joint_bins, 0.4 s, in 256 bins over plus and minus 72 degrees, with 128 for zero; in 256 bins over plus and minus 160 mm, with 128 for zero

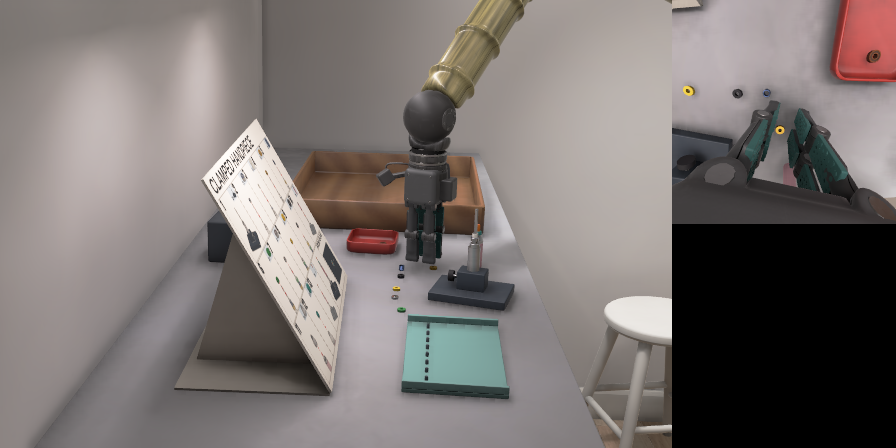R joints 138 54 10 113 -75 -48 71, 620 -467 33, -1 -1 -100, -59 -81 1, 23. Torso joints 646. Camera 1080 919 497, -21 -94 -28, -98 21 2

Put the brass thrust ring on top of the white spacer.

126 128 128 128 127 130 129 52 128
